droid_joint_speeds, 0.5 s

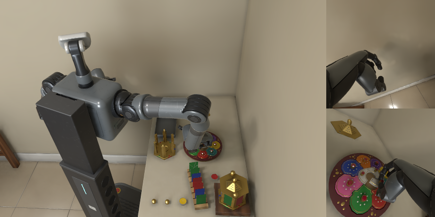R joints -2 112 -71 125 -23 -37 146, 318 -455 823, 1 0 -100, 86 -51 1, 0, tips 17 35 107, 25 57 109, 6 45 64, -14 42 56. L joints -5 39 -29 135 -4 -96 69, 440 244 921, 0 0 -100, -86 -50 0, 9, tips 17 -28 107, 26 -64 109, 6 -44 75, -13 -41 66. Torso joints 697. Base. Camera -674 -781 2050, 65 37 -67, 44 -90 -6

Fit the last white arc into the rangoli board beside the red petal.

[-0.01, -0.06, -0.01, -0.04, -0.03, -0.02, 0.00, 1.00, 0.000, 0.000, 0.000, 0.000, 0.000, 0.000, 0.000, 0.000, 0.000, 0.000, 0.000, 0.000, 0.00, 0.00, 0.00, 0.00, 0.00, 0.00, 0.00, 0.90, 0.000, 0.000, 0.000, 0.000, 0.000, 0.000, 0.000, 0.000, 0.000, 0.000, 0.000, 0.000, 0.000, 0.000, 0.000, 0.000]
